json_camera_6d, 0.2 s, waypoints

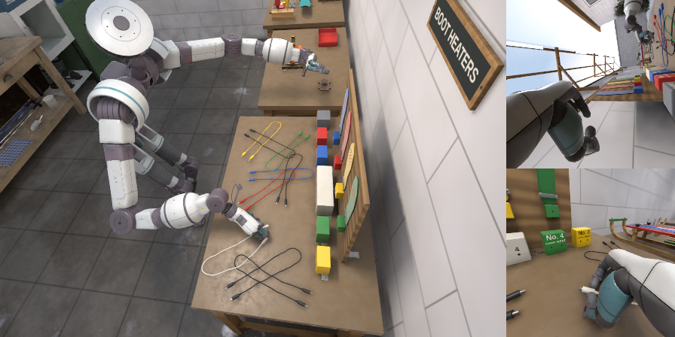R 49 269 1225, 58 38 72, 46 57 -68, 2, tips 25 41 133, 27 72 135, 8 54 93. L 395 -515 1471, 72 54 -44, 60 -17 78, 10, tips 24 -36 133, 26 -80 135, 8 -54 93. Base. Camera 1127, -11 -62 -78
{"right": {"position": [0.049, 0.269, 1.225], "rotation": [0.672, -0.723, -0.158, 0.459, 0.575, -0.677], "gripper": 0.002, "thumb": [0.025, 0.041, 0.133], "index": [0.027, 0.072, 0.135], "middle": [0.008, 0.054, 0.093]}, "left": {"position": [0.395, -0.515, 1.471], "rotation": [-0.341, 0.826, 0.448, 0.602, -0.174, 0.779], "gripper": 0.010, "thumb": [0.024, -0.036, 0.133], "index": [0.026, -0.080, 0.135], "middle": [0.008, -0.054, 0.093]}, "base": [0.000, 0.000, 0.000]}

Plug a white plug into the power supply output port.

{"right": {"position": [0.050, 0.270, 1.226], "rotation": [0.672, -0.723, -0.158, 0.459, 0.574, -0.678], "gripper": 0.000, "thumb": [0.024, 0.044, 0.133], "index": [0.027, 0.070, 0.135], "middle": [0.008, 0.054, 0.093]}, "left": {"position": [0.395, -0.515, 1.470], "rotation": [-0.341, 0.826, 0.448, 0.602, -0.174, 0.779], "gripper": 0.010, "thumb": [0.024, -0.036, 0.133], "index": [0.026, -0.080, 0.135], "middle": [0.008, -0.054, 0.093]}, "base": [0.000, 0.000, 0.000]}
